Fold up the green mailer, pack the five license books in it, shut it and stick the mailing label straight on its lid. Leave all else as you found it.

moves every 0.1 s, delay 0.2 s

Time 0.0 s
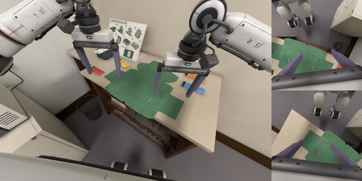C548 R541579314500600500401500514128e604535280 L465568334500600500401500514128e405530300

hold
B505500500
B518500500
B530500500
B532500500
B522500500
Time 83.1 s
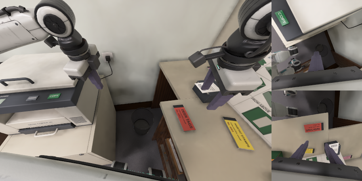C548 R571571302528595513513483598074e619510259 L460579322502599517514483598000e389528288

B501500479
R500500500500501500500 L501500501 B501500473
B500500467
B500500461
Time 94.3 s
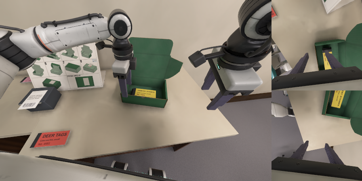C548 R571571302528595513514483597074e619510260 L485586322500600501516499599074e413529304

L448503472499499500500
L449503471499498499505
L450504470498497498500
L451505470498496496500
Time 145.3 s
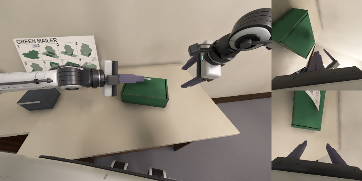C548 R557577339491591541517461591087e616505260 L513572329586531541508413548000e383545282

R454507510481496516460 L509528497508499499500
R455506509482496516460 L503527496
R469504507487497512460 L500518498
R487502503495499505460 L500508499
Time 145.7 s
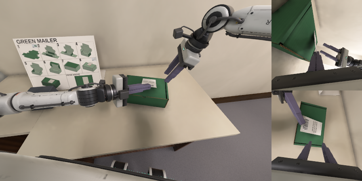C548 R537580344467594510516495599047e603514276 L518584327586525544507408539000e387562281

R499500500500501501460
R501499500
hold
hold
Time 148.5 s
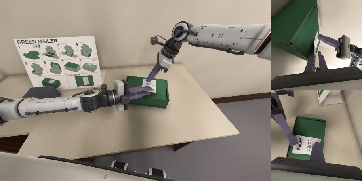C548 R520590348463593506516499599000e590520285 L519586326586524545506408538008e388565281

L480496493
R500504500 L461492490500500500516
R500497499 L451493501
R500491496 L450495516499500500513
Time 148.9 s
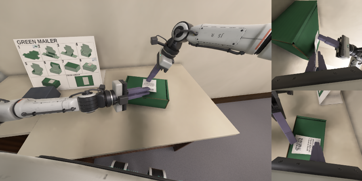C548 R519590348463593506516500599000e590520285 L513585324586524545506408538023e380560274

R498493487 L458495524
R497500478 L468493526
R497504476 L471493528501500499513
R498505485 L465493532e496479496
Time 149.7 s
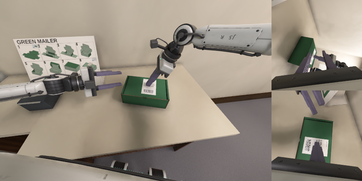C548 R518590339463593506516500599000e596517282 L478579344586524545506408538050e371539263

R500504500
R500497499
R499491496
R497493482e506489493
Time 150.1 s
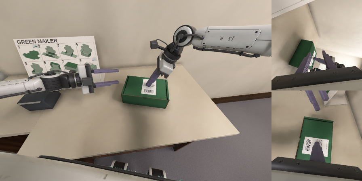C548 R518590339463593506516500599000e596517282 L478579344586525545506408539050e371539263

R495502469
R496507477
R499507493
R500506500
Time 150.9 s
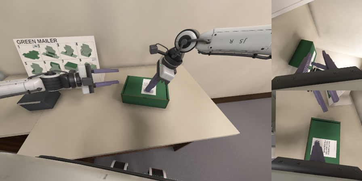C548 R517591329463593507516499599000e599514279 L478579344586525545506408539050e371539263

hold
hold
L500501501
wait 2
L500500501
hold
R501501500499500500514
R507484499499500500507
R515466498500500500520
R530464495
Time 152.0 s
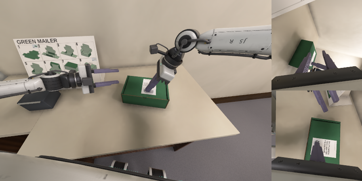C548 R517590329463593506516501599000e600514278 L478579344586525545506408539050e371539263

R544475492500499500521
R550482492e530497473
R551483492499500500540
R550483491499500499527
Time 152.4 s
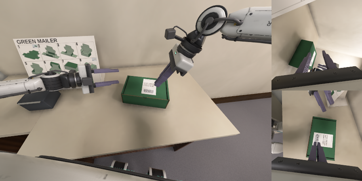C548 R532577327462592506515499599012e612511268 L478579344586525545506408539050e371538263

R547484492
R529491495
R510497499
hold
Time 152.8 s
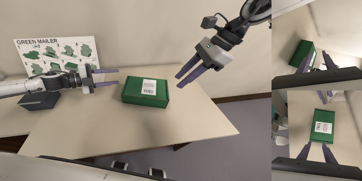C548 R553570324462592506516500599050e621512258 L478580345586525545506408539050e371539263

hold
L481491503
L462483506
L454480507
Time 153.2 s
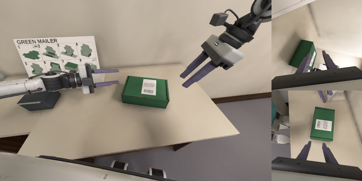C548 R554570323463593506515500599050e621512258 L477579344586525544506408539050e370538261

L458482507
L475489505
hold
L500500500
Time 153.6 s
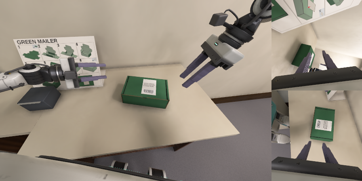C548 R554570324463593506515500599050e621512258 L459571348586525545506408539050e367538252

hold
hold
hold
hold
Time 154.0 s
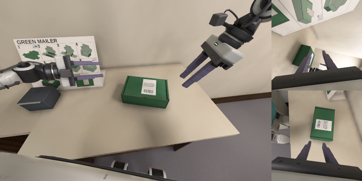C548 R554570324463593506515500599050e621512258 L458571348586525545506408539050e367538252

hold
hold
hold
hold
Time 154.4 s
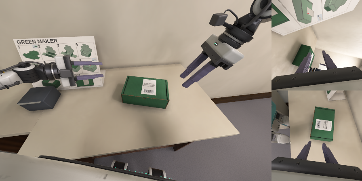C548 R554570324463593506515500599050e621512258 L458571348586525545506408539050e367538252

done
